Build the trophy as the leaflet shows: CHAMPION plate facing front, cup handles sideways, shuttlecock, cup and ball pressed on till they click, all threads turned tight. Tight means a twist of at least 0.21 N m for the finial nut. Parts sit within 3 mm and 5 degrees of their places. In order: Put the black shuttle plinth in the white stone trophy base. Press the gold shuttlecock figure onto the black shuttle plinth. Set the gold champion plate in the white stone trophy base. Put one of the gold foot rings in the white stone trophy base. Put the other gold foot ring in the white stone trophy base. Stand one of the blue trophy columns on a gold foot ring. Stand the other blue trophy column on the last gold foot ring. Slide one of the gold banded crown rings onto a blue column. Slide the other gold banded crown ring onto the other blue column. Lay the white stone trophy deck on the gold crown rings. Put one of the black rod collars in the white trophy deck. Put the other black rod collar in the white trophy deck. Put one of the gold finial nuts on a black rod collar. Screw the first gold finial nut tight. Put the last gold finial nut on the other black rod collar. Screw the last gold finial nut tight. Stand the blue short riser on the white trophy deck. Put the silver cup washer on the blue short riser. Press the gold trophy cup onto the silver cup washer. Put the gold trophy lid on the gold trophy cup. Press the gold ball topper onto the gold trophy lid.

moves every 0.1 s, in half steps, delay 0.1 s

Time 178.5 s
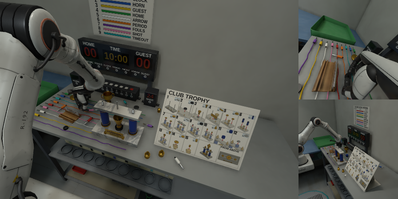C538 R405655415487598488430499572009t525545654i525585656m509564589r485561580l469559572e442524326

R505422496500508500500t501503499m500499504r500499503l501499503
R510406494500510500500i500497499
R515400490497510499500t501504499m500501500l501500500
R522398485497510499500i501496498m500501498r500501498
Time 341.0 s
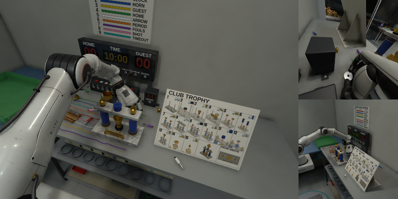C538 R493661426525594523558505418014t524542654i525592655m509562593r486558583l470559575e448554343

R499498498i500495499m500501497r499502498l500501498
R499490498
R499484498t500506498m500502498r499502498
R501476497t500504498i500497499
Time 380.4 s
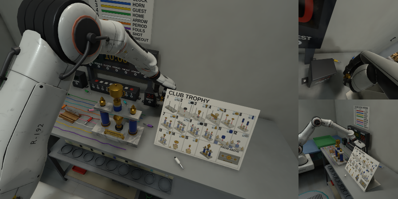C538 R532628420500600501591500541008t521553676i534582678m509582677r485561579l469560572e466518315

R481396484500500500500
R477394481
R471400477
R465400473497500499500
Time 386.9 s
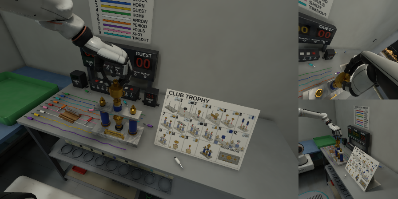C538 R473578374503600503591496540031t521541676i534592678m509593678r486557588l469556581e442494253

R501450497r500500503l501500503
R501438497t500496500i500504500m500503500r500500501
R502430499t500491500i500509500m500509500
R502430499t500486500i500514500m500514500
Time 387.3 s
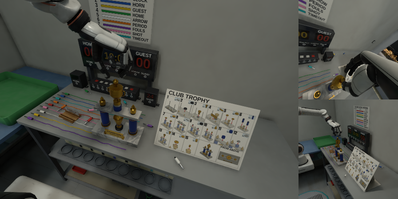C538 R473567374503600503591496540035t521539676i534594678m509594678r486557593l470556585e442495251

R500436500i500511500
R500444500t500493500m500507500
R502458499i500502500
R502468499
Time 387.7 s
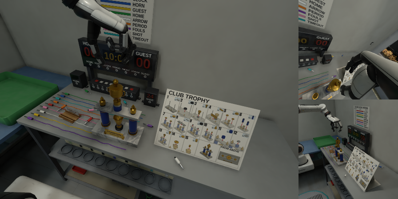C538 R473553374503600503591496540060t521526676i534607678m509607678r486557593l470556585e442495251

R502482499
hold
hold
hold
hold
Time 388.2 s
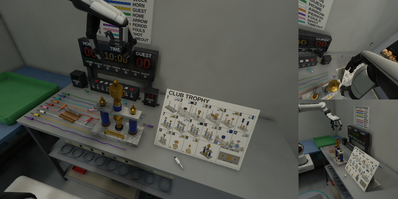C538 R473550374503600503591496541061t521525676i534607678m509608678r486557593l470556585e442495251

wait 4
R499500498
hold
R502500499
hold
hold
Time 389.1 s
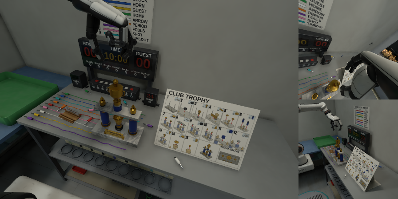C538 R473550374503600503591496540061t521525676i534607678m509608678r486557593l470556585e442495251

hold
hold
hold
hold
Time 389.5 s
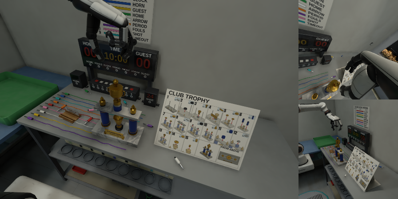C538 R473550374503600503591496541061t521525676i534607678m509608678r486557593l470556585e442495251

done
